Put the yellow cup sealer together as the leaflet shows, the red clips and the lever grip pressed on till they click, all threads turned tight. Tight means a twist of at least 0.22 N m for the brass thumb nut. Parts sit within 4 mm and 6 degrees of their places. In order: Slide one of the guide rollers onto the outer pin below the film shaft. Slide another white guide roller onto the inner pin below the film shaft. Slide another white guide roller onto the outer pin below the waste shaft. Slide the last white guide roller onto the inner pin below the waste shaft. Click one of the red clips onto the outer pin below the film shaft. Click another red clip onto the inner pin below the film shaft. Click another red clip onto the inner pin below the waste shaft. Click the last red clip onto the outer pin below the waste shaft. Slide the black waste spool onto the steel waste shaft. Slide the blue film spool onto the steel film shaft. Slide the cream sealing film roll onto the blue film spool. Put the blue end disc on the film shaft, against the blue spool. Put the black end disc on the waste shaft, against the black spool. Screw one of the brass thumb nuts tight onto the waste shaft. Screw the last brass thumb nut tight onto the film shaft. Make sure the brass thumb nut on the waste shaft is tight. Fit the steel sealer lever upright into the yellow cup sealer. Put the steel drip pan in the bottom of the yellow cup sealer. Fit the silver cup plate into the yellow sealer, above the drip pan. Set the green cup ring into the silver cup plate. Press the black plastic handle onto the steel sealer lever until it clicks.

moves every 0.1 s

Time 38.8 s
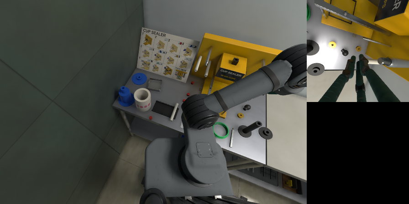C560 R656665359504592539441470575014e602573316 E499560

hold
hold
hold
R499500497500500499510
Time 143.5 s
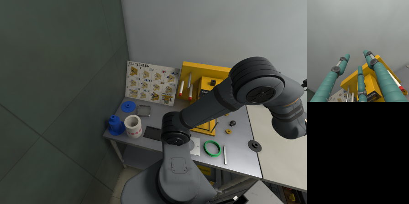C549 R627592376526501596596500474053e562556310 E469548

hold
hold
hold
hold
R499500502500499500500
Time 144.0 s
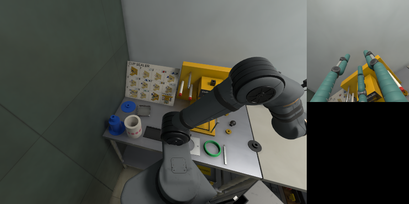C549 R627592376526500596596500474053e562556310 E469548

R497501505499498499500
R494504510498496497500
R489506515497494495500
R485508520495493494500
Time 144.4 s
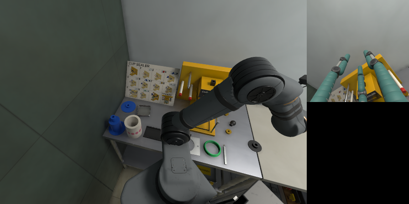C549 R624594380521502598598495479053e563557311 E469548

R481510524494491492500
R477512528494488490500
R472514531494486489500
R467515534494484487500e505500515
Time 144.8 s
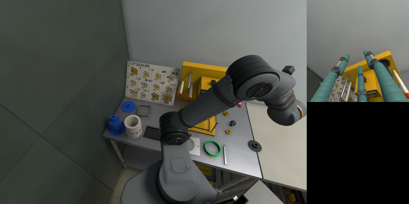C549 R614599392504509599598480498053e564558316 E469548

R462517534494483485500e505499517
R458519534494481483500e504501519
R452521533495478481500e502501520
R446522532495475480500e500503523
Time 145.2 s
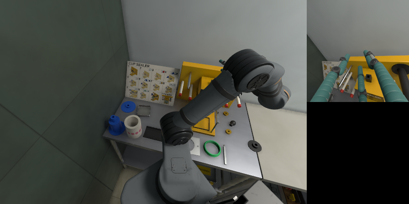C549 R596607407479520596586457528053e565558325 E469548

R443524529497474478500e498504524
R438525527499471477500e496503526
R436526522500469476500e495503527
R434527517503467475500e492503528
